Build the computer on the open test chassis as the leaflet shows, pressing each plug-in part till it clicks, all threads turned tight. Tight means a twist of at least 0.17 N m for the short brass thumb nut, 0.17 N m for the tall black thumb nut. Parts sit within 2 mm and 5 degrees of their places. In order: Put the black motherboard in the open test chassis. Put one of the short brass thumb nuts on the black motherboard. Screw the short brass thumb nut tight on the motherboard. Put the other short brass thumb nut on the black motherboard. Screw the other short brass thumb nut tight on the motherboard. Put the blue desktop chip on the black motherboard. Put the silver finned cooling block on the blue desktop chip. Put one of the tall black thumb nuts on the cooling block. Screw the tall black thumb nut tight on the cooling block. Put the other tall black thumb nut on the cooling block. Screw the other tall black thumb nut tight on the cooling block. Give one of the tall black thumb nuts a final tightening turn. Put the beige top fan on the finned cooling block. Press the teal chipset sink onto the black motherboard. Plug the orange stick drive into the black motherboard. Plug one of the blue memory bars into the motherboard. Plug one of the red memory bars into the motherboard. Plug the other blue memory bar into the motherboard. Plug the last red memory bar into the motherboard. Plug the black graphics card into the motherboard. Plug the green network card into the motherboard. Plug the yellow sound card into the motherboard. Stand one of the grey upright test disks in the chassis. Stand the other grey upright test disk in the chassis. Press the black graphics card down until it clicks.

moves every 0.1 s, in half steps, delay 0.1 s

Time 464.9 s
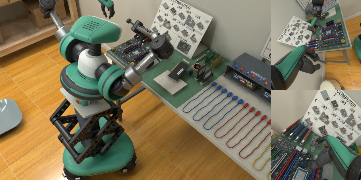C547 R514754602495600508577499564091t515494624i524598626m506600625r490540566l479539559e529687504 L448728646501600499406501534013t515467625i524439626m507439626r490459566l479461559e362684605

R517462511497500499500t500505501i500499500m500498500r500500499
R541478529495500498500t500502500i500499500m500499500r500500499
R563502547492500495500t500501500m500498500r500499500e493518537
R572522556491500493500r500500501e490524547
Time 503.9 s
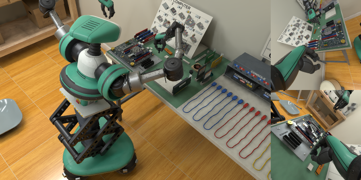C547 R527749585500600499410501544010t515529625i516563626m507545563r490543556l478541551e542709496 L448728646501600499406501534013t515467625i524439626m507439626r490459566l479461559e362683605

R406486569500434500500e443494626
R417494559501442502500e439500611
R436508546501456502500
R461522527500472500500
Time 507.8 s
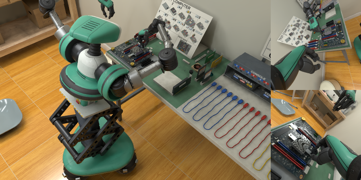C547 R509755599500600499437501577008t516531624i515564626m507545563r490543556l478541551e539704500 L448728646501600499406501534013t515467625i524439626m507439626r490459566l479461559e362683605

R499500498502602499500e468400461
R497500499503596501500
R497502499500594500500e414378505
R496502500500592500500
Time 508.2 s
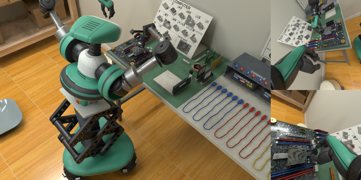C547 R509755599499600500501500600009t515531624i515564626m507545563r490543556l478541551e529682496 L448728646501600499406501534013t515467625i524439626m507439626r490459566l479461559e363683605

R497502499500592500500e402416535
R497502499500600500500e437464543
R499502498497610499500e471504558
R499502498499614498500e491536572
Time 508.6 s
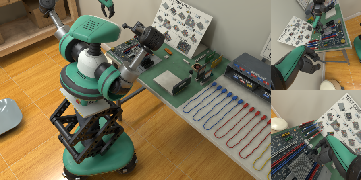C547 R509755599499600500566500575008t514531624i515564626m507545563r490543556l478541551e516673504 L448728646501600499406501534013t515467625i524439626m507439626r490459566l479461559e362683605

R497502499500616500500e501558583
R497502499498616501500e497570589
R497502499496616501500e485574591
R499504498496616501500e484590589
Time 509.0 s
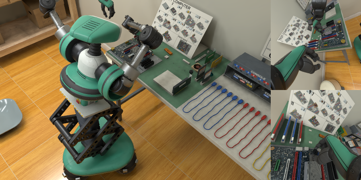C547 R509755600500600501600500494009t514531624i515564626m507545563r490543556l478541551e515685521 L448728646501600499406501534013t515467625i524439626m507439626r490459566l479461559e362683605

R501504497498612501500t502514496i502483495e491604578
R502504495496578501500t501506498i501493498e498584550
R500504494496530501500t500499500i500501500
R500496496498484501500i500502500e519514495
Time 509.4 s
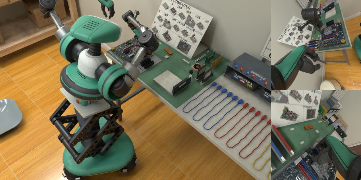C547 R509755600501600500588499452011t514529624i515564626m507545563r490543556l478541551e514700532 L448728646501600499406501534013t515467625i524439626m507439626r490459566l479461559e362683605

R499486496500450500500t500499500i500503500
R497482497500418500500t500499500i500502500e544476451
R495482498500396500500t500496500i500504500m500500501e553466431
R497488497500386500500t500495500i500505500m500499505r500499502l501498503
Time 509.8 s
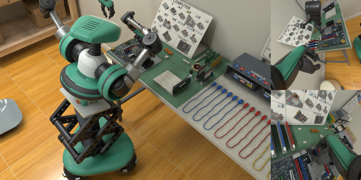C547 R509753599500600500600500502014t514527625i515567626m507545563r490543556l478541551e522697523 L448728646501600499406501534013t515467625i524439626m507439626r490459566l479461559e362683605

R500494496500382500500m500500506r500498506l500498505
R503500497500382500500t501498500i500502500m500500506r500499504l500499504
R503500497500382500500m500500506r500499506l500500502
R504498499501384502500m500499505r500499505l501500502e556540417
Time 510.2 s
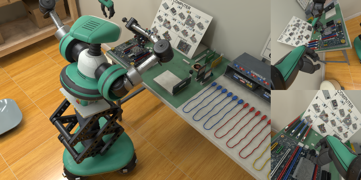C547 R509752599501600499566501576020t515523625i515571626m507544570r490541561l478540555e536700506 L448728646501600499406501534013t515467625i524439626m507439626r490459566l479461559e362683605

R506498498501386502500
R506498498503390501500l500500502
R506500500503394501500m500500501r500500501l500500502
R507500502501396502500
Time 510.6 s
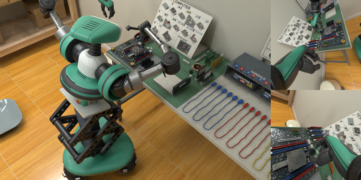C547 R509752598501600499493501600019t515523625i515571626m507543574r490540565l478539558e543710496 L448728646501600499406501534013t515467625i524439626m507439626r490459566l479461559e362684605

R505500502499394503500
R503502503499392503500l501500501e490548547
R503502501499386503500
R501502502501384502500
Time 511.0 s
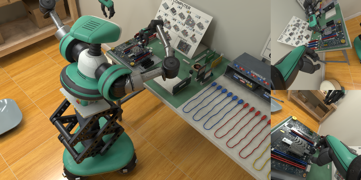C547 R510752599501600499425501567019t515523625i515571626m507543574r490540566l479539559e541720505 L448728646501600499406501534013t515467625i524439626m507439626r490459566l479461559e362683605

R494510502501388502500e451510596
R493516503499402503500t500504500i500495500e445494587
R494518502498434501500t500506500i500494500
R497514499498464501500i500494500
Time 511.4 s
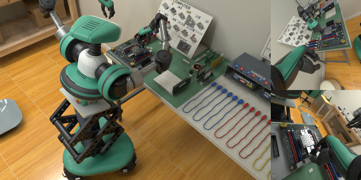C547 R509754600499600500400499506015t515526625i515568626m507543574r490540566l479539559e532721521 L448728646501600499406501534013t515467625i524439626m507439626r490459566l479461559e362683605

R499508498499484498500t500505500i500494500
Rt500504500i500498500
Rt500504500i500499499
Rt500501500i501495499
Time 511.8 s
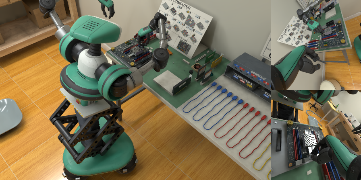C547 R509755600500600499400500499009t515531625i515566626m507543574r490540566l479539559e530722523 L448728646501600499406501534013t515467625i524439626m507439626r490459566l479461559e362683605

Rt500507498i501488497m500500499r500500499l500500499
R502500499500502500500t501513496i503482495m500500497r500500497l500500497
R504500499500534500500t501517494i503479493
R507498497500576500500m500500497r500500497e552502427
R509498496500606500500m500500497r500500497l501501498e561494402
R507498497500616500500t501514495m500500497l501501498e552482399
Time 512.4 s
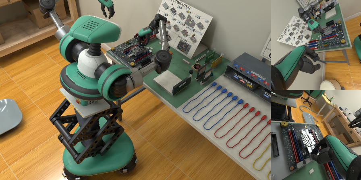C547 R509756599500600499405500532006t515533624i515565626m507543571r490540563l479539556e538721511 L448728646501600499406501534013t515467625i524439626m507439626r490459566l479461559e362683605

R506498498502614499500m500500497r500500497l500501498e538470409
R503496497502610499500
R503496497503606501500m500500497r500501497l500500498
R501496497503602501500
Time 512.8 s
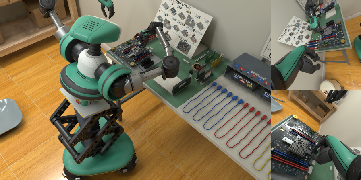C547 R509756599500600498456501590006t516533624i515565626m507543567r490540560l479541554e543714497 L448728646501600499406501534013t515467625i524439626m507439626r490459566l479461559e362684605

R501496497502602499500m500500497r500501498l500501498e486434492
R499496498502604499500
R499496498502606499500m500501498r499501498l500501499
R499496498500610500500e457446557
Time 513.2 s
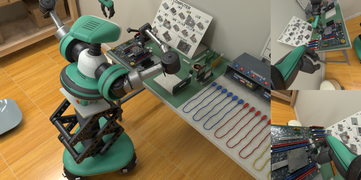C547 R509756599500600500535500594007t516532624i515564626m507544564r490542557l478542552e539702499 L448728646501600499406501534013t515467625i524439626m507439626r490459566l479461559e362683605

R498496501500614500500
R498498501499616498500
R497498499499616498500e432478587
R496498500498614501500
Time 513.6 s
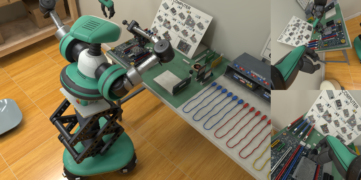C547 R509756599500600500587500548008t515531624i515563625m507544563r490542556l478542551e528695515 L448728646501600499406501534013t515467625i524439626m507439626r490459566l479461559e363683605

R496498501498614501500
R500498500498614501500e444540579
R501500497497608499500t501512497i502486496r500501500
R500500496497568499500t501505499i501496499
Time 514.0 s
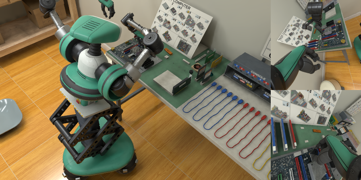C547 R509756600500600500592500461008t514530624i515563625m507544563r490542556l478542551e516701530 L448728646501600499406501534013t515467625i524439626m507439626r490459566l479461559e362683605

R499498498498520501500t501500500i500501500r500499500
R499490498500474500500t501500500i500502500r500499500
R501480497502442499500t500499500i499502500e528472466
R497478499502414499500t500498500i500502500e533446445
